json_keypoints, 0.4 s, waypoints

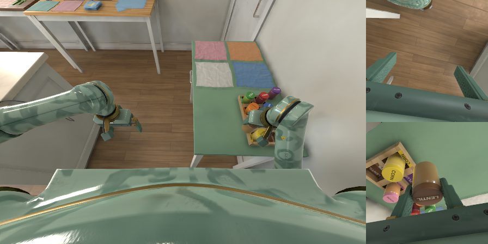R 348 -301 964, 33 -8 -94, 24 97 0, 48. L 321 242 964, 0 0 -100, -1 100 0, 110. Base. Head 0 62. Camera 106 0 1434, 47 0 -88, 0 -100 0
{"right": {"points": [307.7, -291.0, 1077.2, 339.5, -333.7, 964.3, 355.8, -267.3, 964.5]}, "left": {"points": [321.6, 241.7, 1084.0, 320.9, 307.1, 964.2, 321.8, 177.1, 963.8]}, "base": [0.0, 0.0, 0.000], "head": [-0.001, 1.081]}

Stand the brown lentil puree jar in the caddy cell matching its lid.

{"right": {"points": [300.8, -425.0, 1068.1, 316.4, -473.1, 955.5, 351.2, -426.4, 955.3]}, "left": {"points": [321.7, 241.6, 1084.0, 321.0, 307.1, 964.2, 321.9, 177.1, 963.7]}}
